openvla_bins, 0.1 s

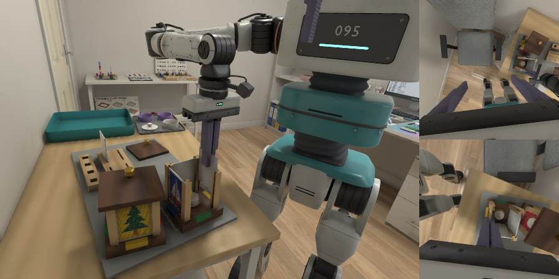R -4 52 577, -7 91 41, -80 19 -56, 2. L 187 -121 269, -7 91 40, -82 -29 50, 128. Base. Camera 428, 7 -91 -40

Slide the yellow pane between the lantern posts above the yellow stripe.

127 136 131 128 128 128 1 128 128 128 128 128 128 255 128 128 128
